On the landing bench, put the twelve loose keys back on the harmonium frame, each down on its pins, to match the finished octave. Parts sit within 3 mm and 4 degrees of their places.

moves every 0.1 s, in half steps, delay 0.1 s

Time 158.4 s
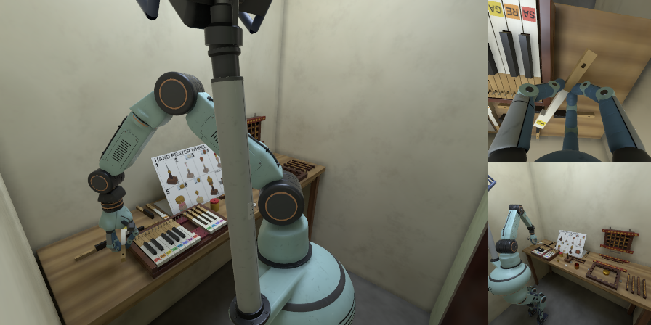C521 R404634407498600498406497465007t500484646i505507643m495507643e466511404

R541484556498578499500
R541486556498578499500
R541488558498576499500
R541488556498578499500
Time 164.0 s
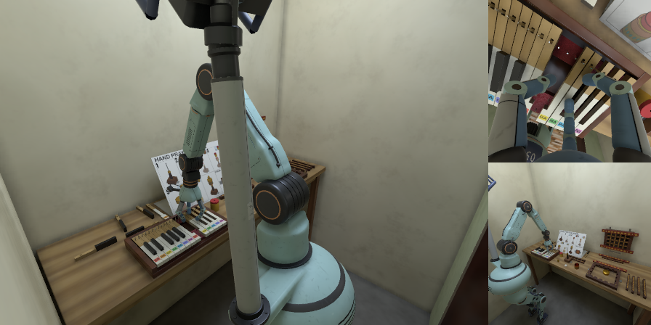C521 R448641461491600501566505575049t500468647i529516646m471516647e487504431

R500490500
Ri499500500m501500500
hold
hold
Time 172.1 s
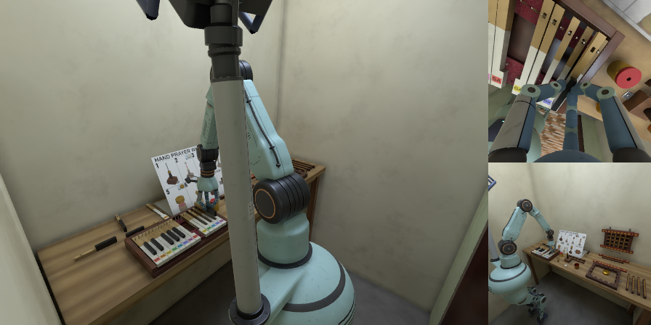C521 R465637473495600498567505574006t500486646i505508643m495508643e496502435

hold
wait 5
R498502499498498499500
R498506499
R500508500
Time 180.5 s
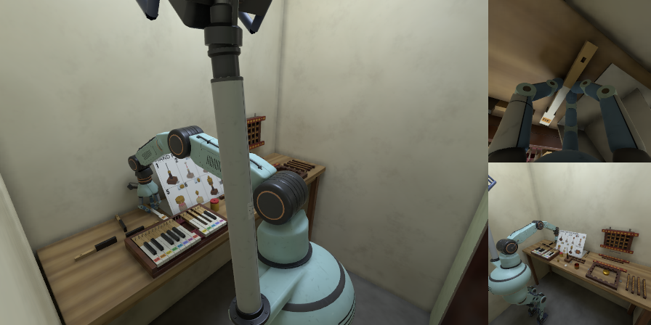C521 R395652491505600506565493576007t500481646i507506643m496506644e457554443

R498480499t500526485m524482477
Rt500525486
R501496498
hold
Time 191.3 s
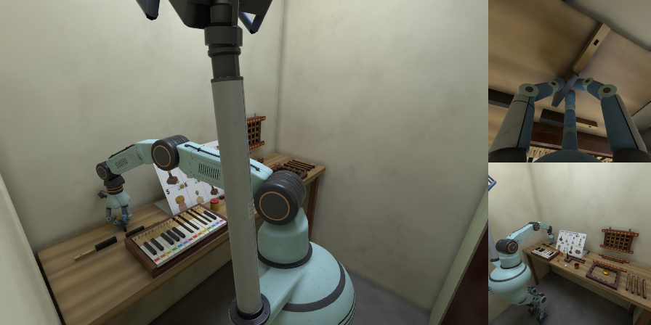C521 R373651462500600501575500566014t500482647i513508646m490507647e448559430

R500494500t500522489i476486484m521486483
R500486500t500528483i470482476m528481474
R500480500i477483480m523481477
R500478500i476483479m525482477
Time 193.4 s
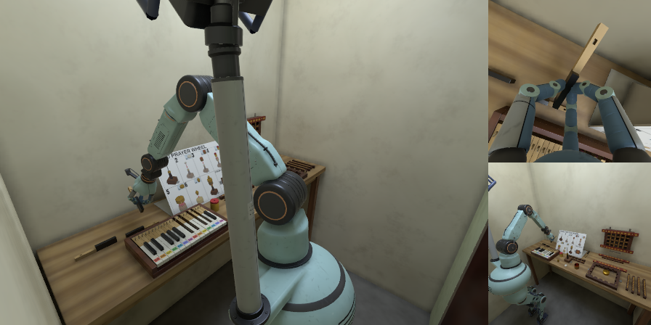C521 R394627471449581528567517572005t500485646i506506644m496507644e473513427

R572436531528502526500
R571438529527502522500
R562446524525502517500
R549458519521504514500
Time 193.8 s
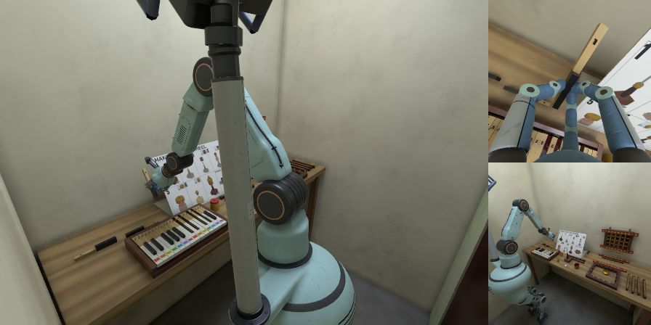C521 R409613478436563544566514574005t500485646i506506644m496507644e486501424

R534472513514504508500
R519484507507502504500
R509494504
R501498502502500501500
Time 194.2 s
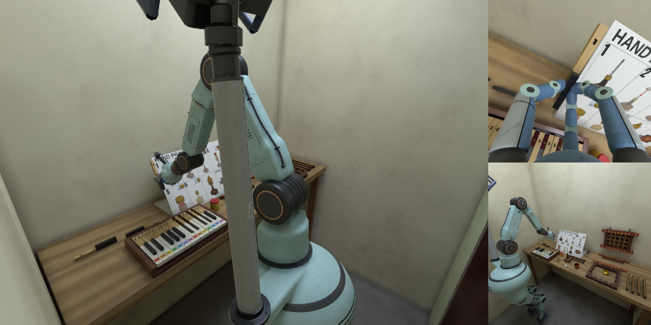C521 R416607480434555551566511574005t500485646i506506644m496507644e492498422

hold
hold
hold
B496505500
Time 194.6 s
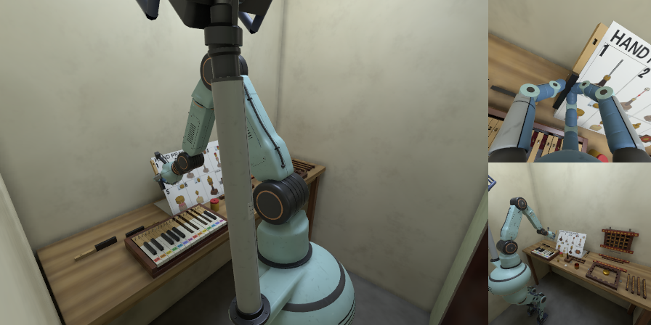C521 R416607481434555551566511574005t500485646i506506644m496507644e492498422

B490513500
B483521500
B478526500
B475529500
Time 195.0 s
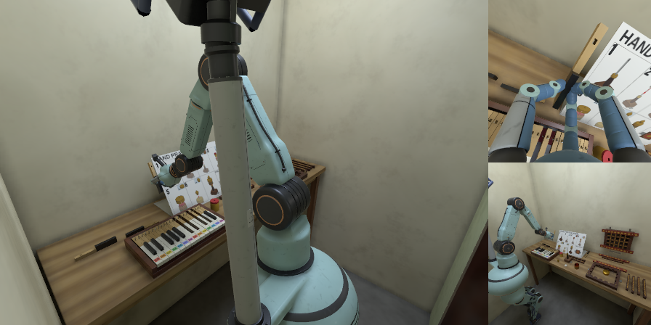C521 R415607473434555551566511574005t500485646i506506644m496507644e492498416

B476528500
B480525500
B485518500
B492509500
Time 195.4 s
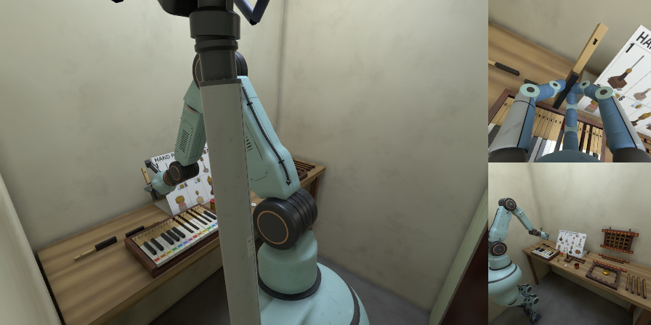C521 R415607457434555551566511574005t500485646i506506644m496507644e491498400

hold
hold
hold
hold
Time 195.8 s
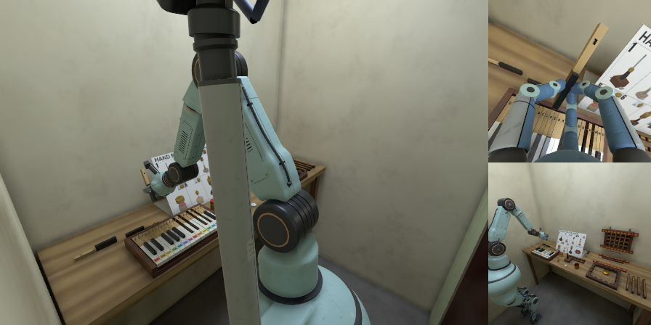C521 R415607456434555551566511574005t500485646i506506644m496507644e491498397

hold
hold
hold
R502498501499500498500
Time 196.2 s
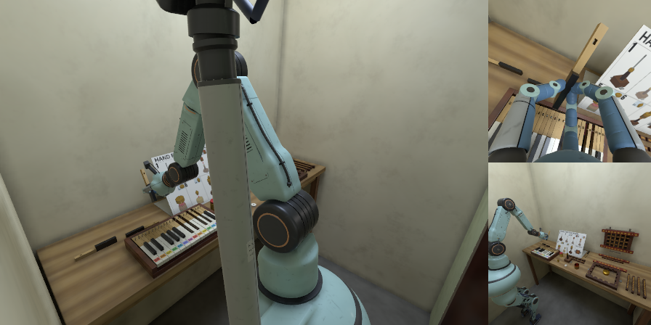C521 R415607455434555551566511574005t500485646i506506644m496507644e491498397

R508498502498500493500
R517510507493502486500
R529530510489504479500
R539548510483504471500
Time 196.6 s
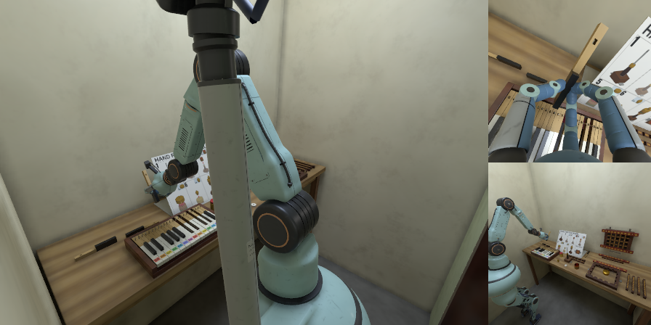C521 R418609456439562550568508573005t500485646i506506644m496507644e493497397

R550558507479502463500
R556560500475502462500
R562560493469502461500
R566558484463498459500
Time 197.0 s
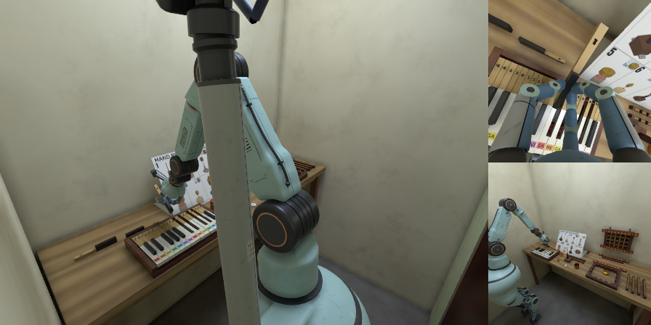C521 R429622457459583538570503571005t500485646i506506644m496507644e492499400

R570554477461496461500
R561544473461496467500
R548534473468498473500
R532528480478498482500
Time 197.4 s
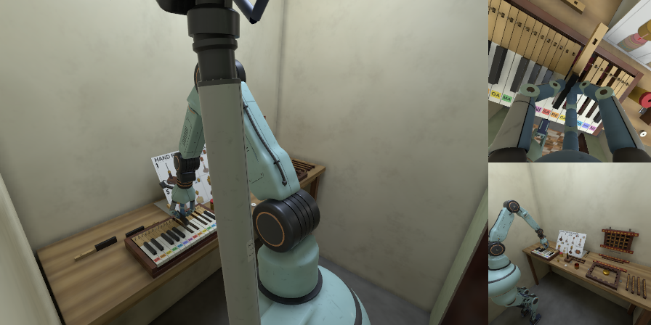C521 R443634451482598511569504572005t500485646i506506644m496507644e491502406

R518522488488500491500
R507512496495500497500
R502504501
hold
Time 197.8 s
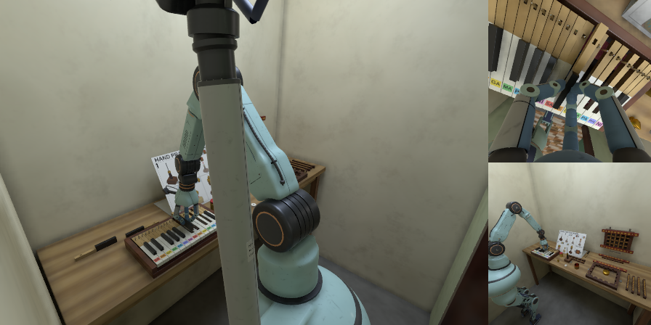C521 R447638448489599503569506572005t500485646i506506644m496507644e489505409

hold
hold
R500500500501500498500
R499502502503500497500
R499506502
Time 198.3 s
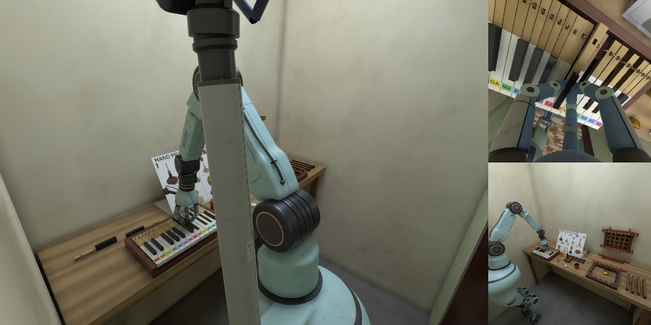C521 R447638449490599503569505572005t500485646i506506644m496507644e489505409

R500508500
R500510500
R500510500
R500510500
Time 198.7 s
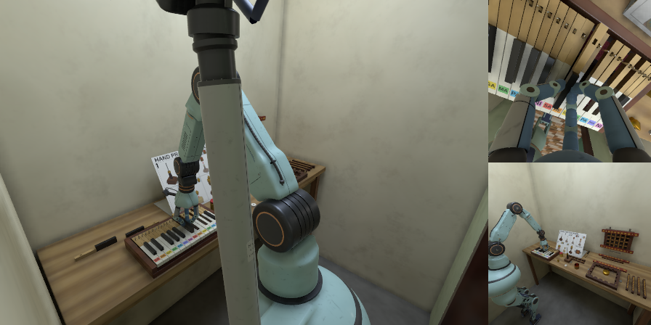C521 R447640449490599504569504572005t500485646i506506644m496507644e488506410

R500512500
R500512500
R500510500
R500508500
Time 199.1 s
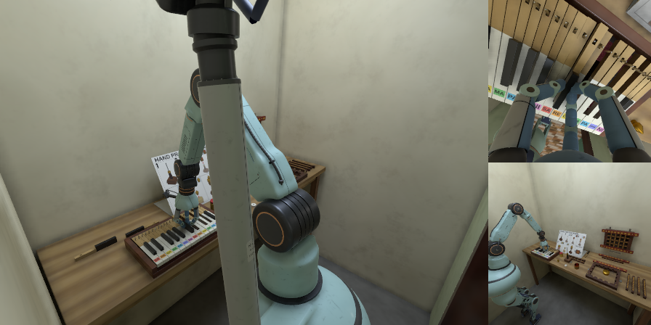C521 R447642449490599504569504572005t500485646i506506644m496507644e487508411

R500506500
hold
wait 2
Rt500513493i487491491m514490490
R500500500t500499500i499500500m501500500
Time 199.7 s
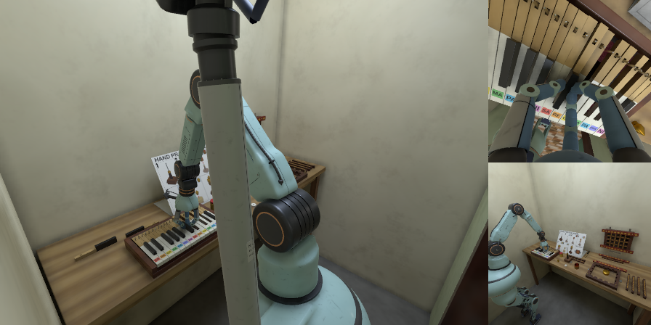C521 R447643449490599504569504572005t500485646i506506644m496507644e486508412

Rt500498500i502501500m498501500
Rt500496500i503502500m497502500
R500498500t500490500i510505500m488506500
Rt500480500i518508502m480508501
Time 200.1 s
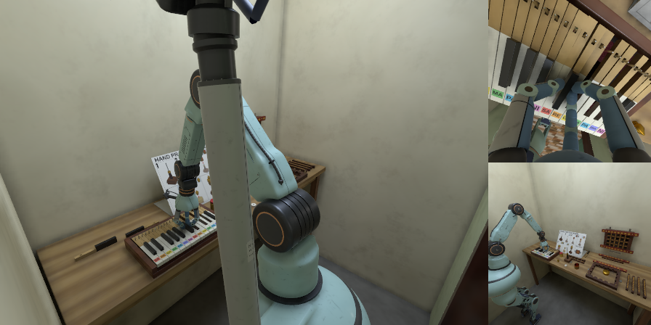C521 R447643449490599504569504572010t500482646i508508644m493508645e486508411

R500494500t500485500i517507502m481507501
R500490500t500493500i513505502
R498486499m493502501
R500484500t500501500
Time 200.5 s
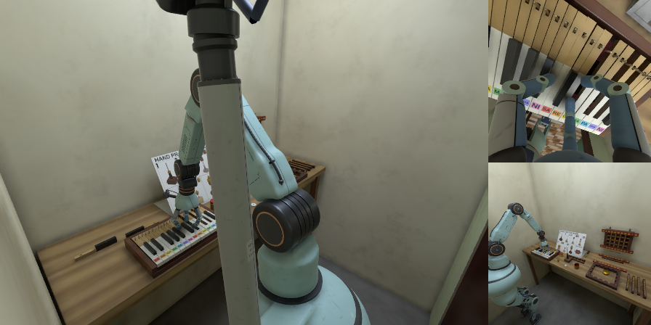C521 R447641449490599504569504572046t500466646i525515646m474516646e487507411

R500486500t500501500
R500488500
hold
hold
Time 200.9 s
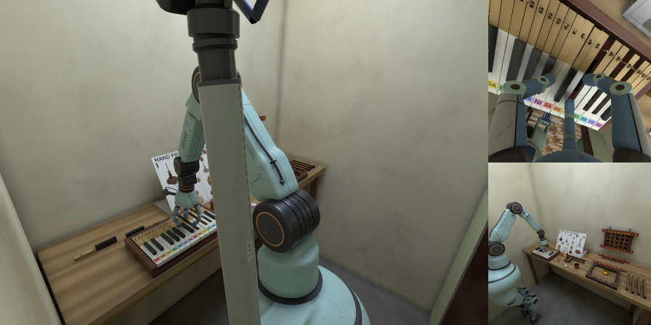C521 R447638449490599504569504572049t500467646i528516647m472516647e488506409

R500500500
hold
R500498500
R496490499
R490480499498494499500
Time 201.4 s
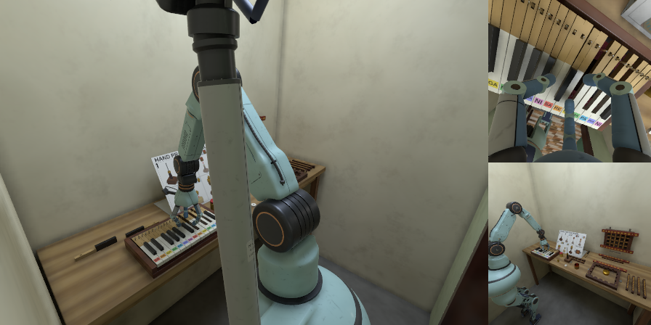C521 R447638449490599504569504572049t500467646i528516647m472516647e488506409

R467476500498480499500
R442478501500466500500
R419488500501452498500
R402494495501440496500
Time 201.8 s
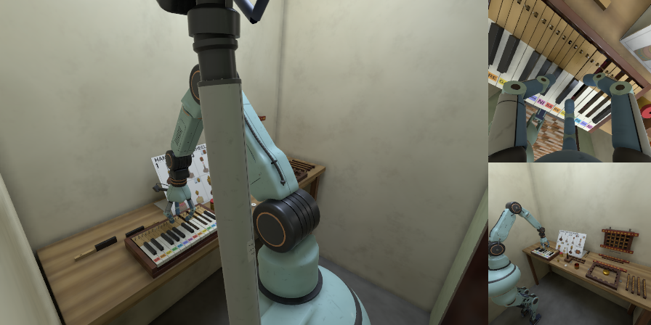C521 R438633448490599502554504584049t500467646i528516647m472516647e487505408

R395500489501438496500
R394502487501438498500
R393504482501438498500
R394506478501438498500
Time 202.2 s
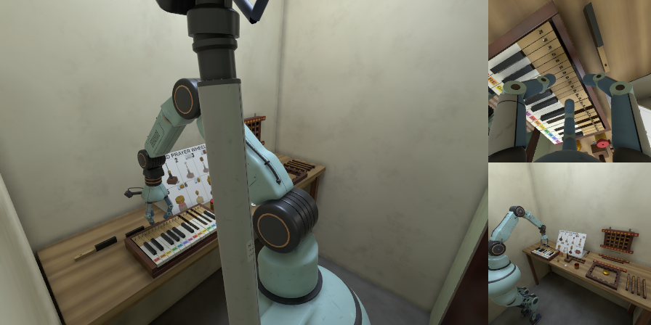C521 R418633446493600499516502599049t500467646i528516647m471516647e476514408

R395508475502440499500
R397510473502442499500
R399512467503442497500
R402512464503446497500
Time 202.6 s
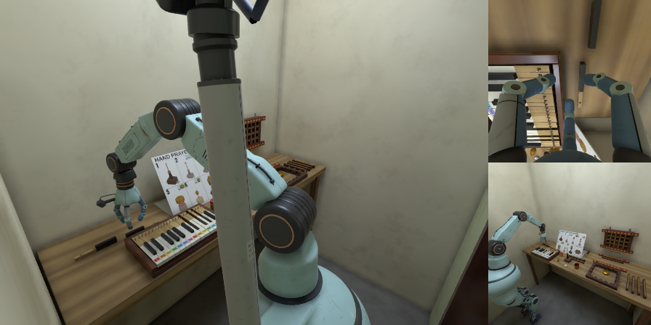C521 R392634440497600498465501594049t500467646i528516647m471516647e463527406

R406514463502450499500
R415518463501452498500
R431522470501462498500
R450524479502474501500
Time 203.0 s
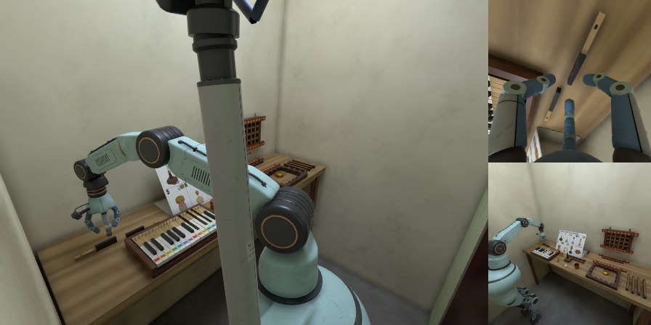C521 R373638431500600499432501574049t500467646i528516647m471516647e450545402

R470524488502484501500
R487522495
R494514498
R498504499499500502500
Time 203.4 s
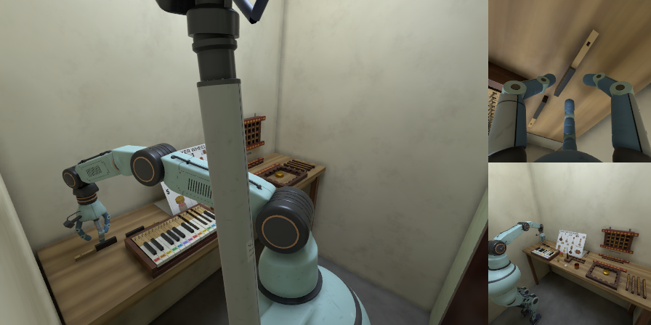C521 R368643429501600500425501567049t500467646i528516647m471516647e446558400

hold
hold
hold
R500514500t500504500i496497500m505498500
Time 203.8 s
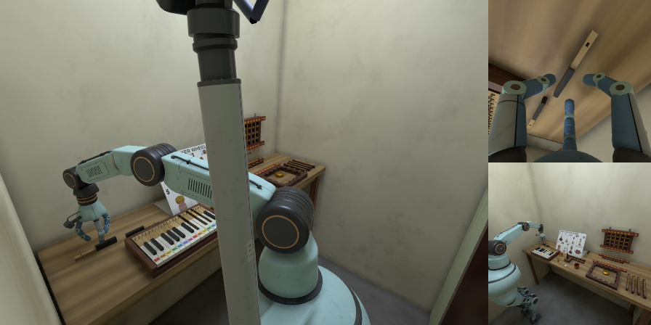C521 R367643429500600500425500566049t500467646i528516647m471516647e446558400

R499526498
R499532498t500504500i495497500m505497500
R498528499t500504500i495497500m505497500
R500522500t500504500i495498500m504497500
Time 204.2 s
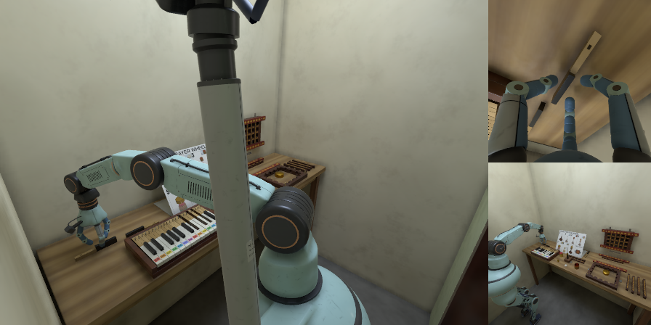C521 R367648428500600500425500566040t500471646i524513647m476514647e445561400

R500514500t500504500i495497500m505497500
Rt500504500i495497500m505497500
Rt500504500i495497500m505497500
R500500500t500504500i495497500m505497500
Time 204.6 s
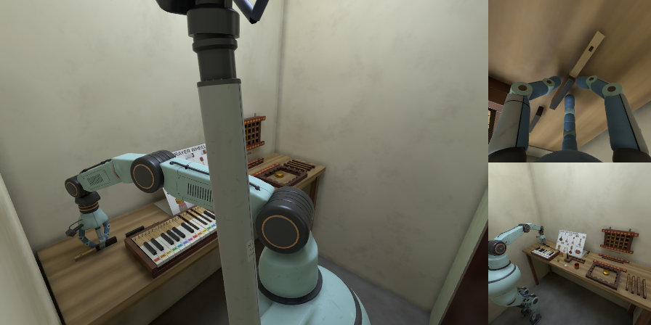C521 R367651428500600500425500566028t500476646i518510647m482511647e445563400

Rt500504500i495497500m505497500
Rt500504500i495497500m505497500
Rt500504501i495497500m505497500
Rt500504500i495497499m505497499
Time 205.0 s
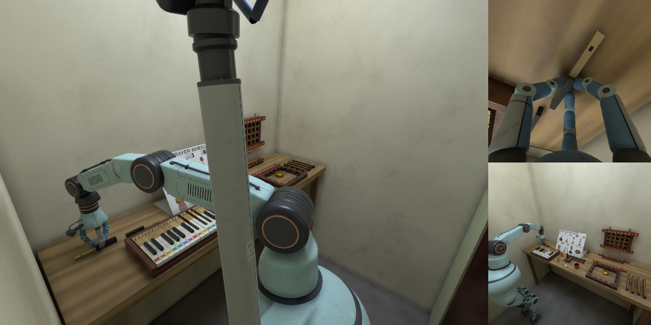C521 R367651428500600500425500567017t500480646i513508647m487508647e445563400

Rt500499500i495497500m503498500
Rt500499499i495496499m500500499
Ri495496499
R500498500t500509497i494496496m507495496
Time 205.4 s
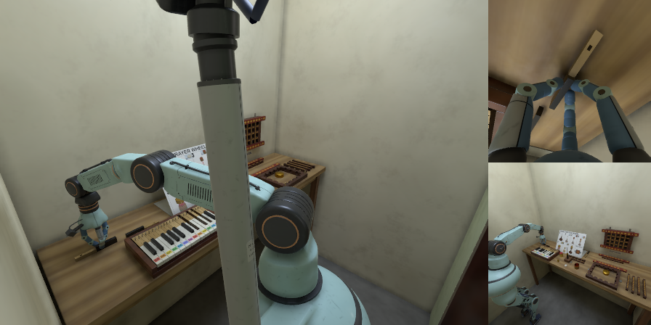C521 R367651428500600500425500566012t500480647i508505647m490506647e445563400

R500494500t500519492i483490488m520488488
R500486500t500527485i475484477m528483478
R500478500t500527484i474482475m527483477
R500476500i472482474m527483476
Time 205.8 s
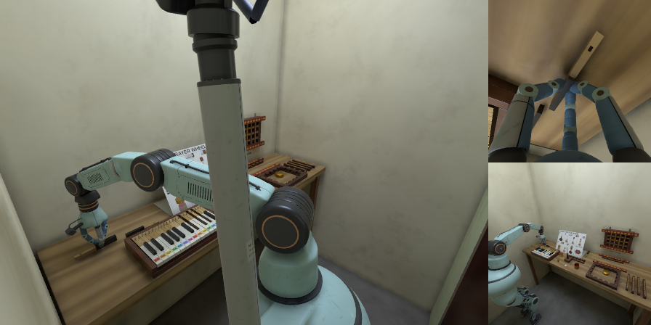C521 R367649428500600500425500566005t500483646i505505646m494505645e445562400

R500480500
hold
hold
R500500500
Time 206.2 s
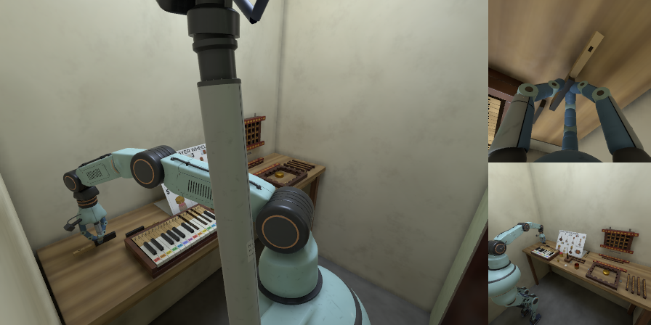C521 R367646428500600500425500566004t500484646i505505645m495505645e446559400

hold
R500498500
R500488500
R503476503500504500500
R519466515500510500500
R538462529500518500500
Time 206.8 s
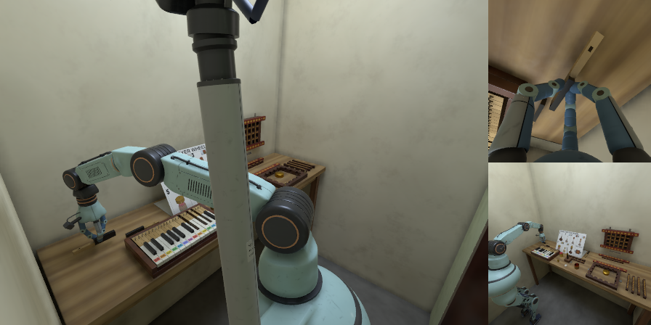C521 R367643429500600500426500567004t500484646i505505645m495505645e446557400

R561460545498530499500
R580466556498538501500
R590472559498544501500
R595476556498548499500
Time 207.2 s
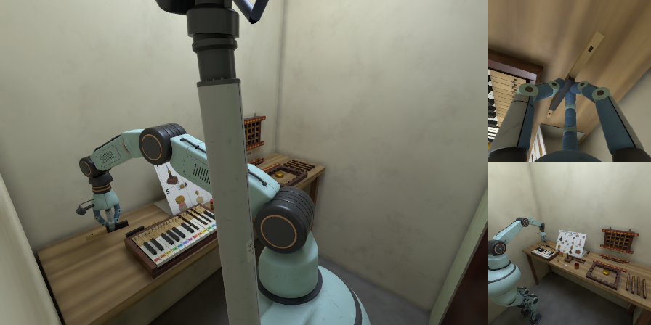C521 R380635438499600499441500581004t500484646i505505645m495505645e454541405

R598482553498548499500
R601484549498548499500
R604486546498550499500
R605486542498552499500
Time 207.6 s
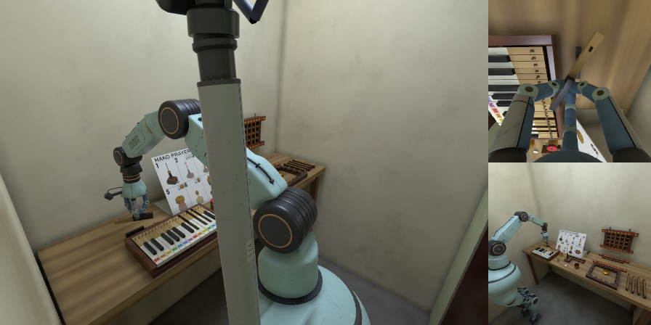C521 R401631450498600498475502597004t500484646i505505645m495505645e466526410

R606488538498552499500
R607490532498554499500
R611494527500556500500
R612496523500556500500
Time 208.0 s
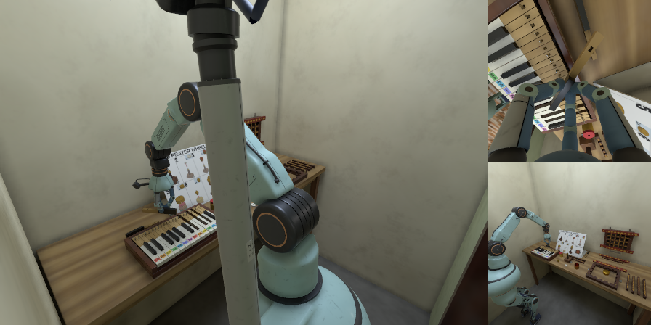C521 R424628458496600497515504599004t500484646i505505645m495505645e479515413

R609502518501554498500
R604510513499554498500
R585522508499546498500
R563532504501534498500
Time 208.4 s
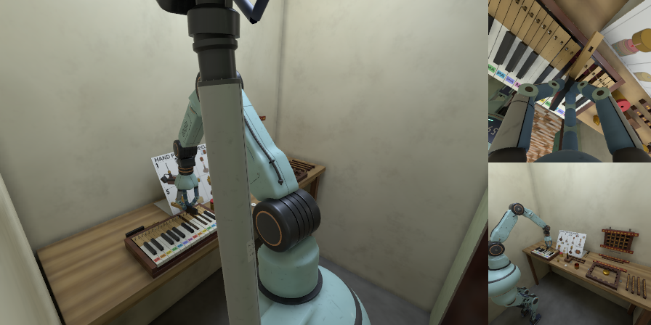C521 R448629463495600498554504584004t500484646i505505645m495505645e490508414

R535532501502518499500
R513526499
R502514501
hold
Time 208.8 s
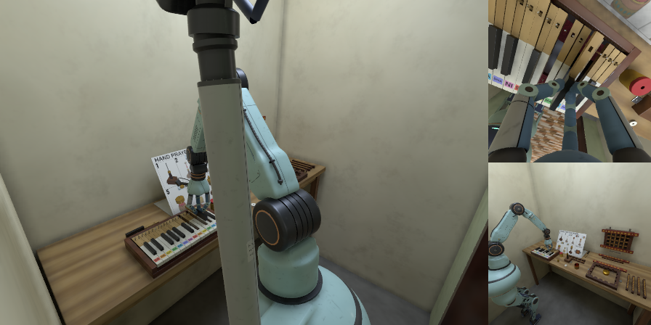C521 R457636463495600500567504574004t500484646i505505645m495505645e492508416

hold
hold
hold
R498502501
R497504503
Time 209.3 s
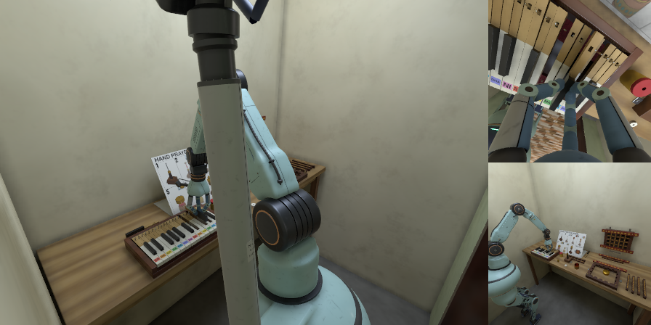C521 R457636464495600500567503574004t500484646i505505645m495505645e492508417

R497508503
R499510502
R500510500
R500510500
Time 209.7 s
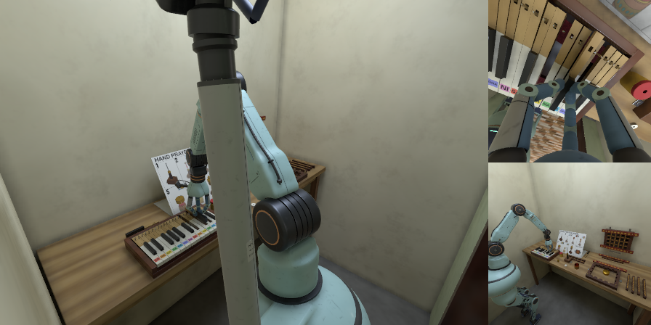C521 R457638464495600500567503574004t500484646i505505645m495505645e491509418

R500510500
R500510500
R500510500
R500510500
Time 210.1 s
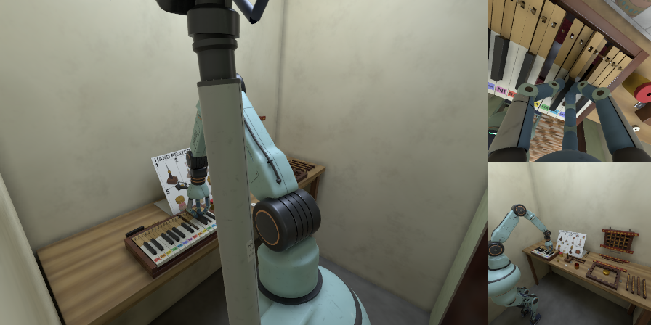C521 R457640464495600500567503574004t500484646i505505645m495505645e491511419

R500510500
R500510500
R500508500
R500506500
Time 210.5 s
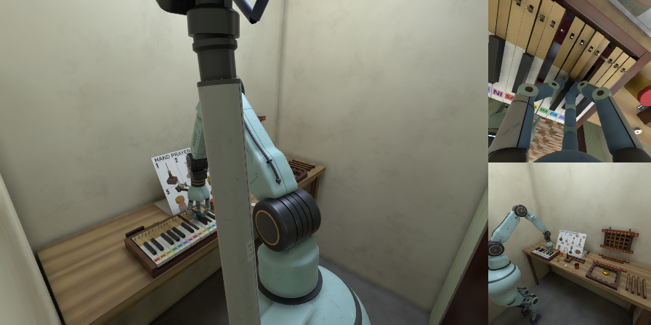C521 R457642464495600500567503574004t500484646i505505645m495505645e490512420

hold
hold
hold
Rt500514494i485490489m515490490
Rt500500501i499500500m501500500
